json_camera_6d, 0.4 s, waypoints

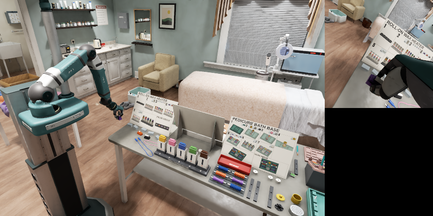R -352 75 1544, -11 83 54, 68 -33 65, 8, tips 15 31 124, 15 64 125, 7 45 63. Base. Camera 958, 1 -89 -46
{"arm": {"position": [-0.352, 0.075, 1.544], "rotation": [-0.721, -0.439, 0.535, 0.684, -0.334, 0.648], "gripper": 0.008, "thumb": [0.015, 0.031, 0.124], "index": [0.015, 0.064, 0.125], "middle": [0.007, 0.045, 0.063]}, "base": [0.000, 0.000, 0.000]}

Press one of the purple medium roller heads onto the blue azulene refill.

{"arm": {"position": [-0.359, 0.036, 1.496], "rotation": [-0.712, -0.441, 0.546, 0.694, -0.323, 0.643], "gripper": 0.000, "thumb": [0.017, 0.054, 0.115], "index": [0.019, 0.041, 0.116], "middle": [0.007, 0.045, 0.063]}, "base": [0.000, 0.000, 0.000]}
